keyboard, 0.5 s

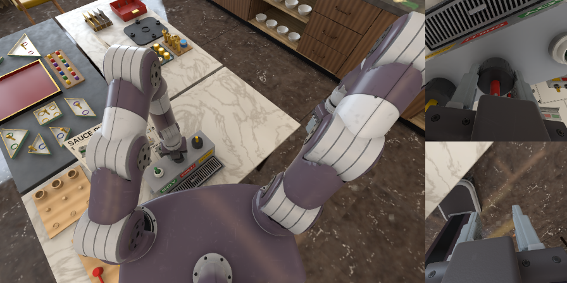R 393 628 388, 0 100 -1, 99 0 16, 48. L -148 768 332, 0 100 0, -99 0 -15, 50. Base. Camera 1698, 0 89 47, 100 0 0

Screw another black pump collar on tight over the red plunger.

L> w1 q21 z15
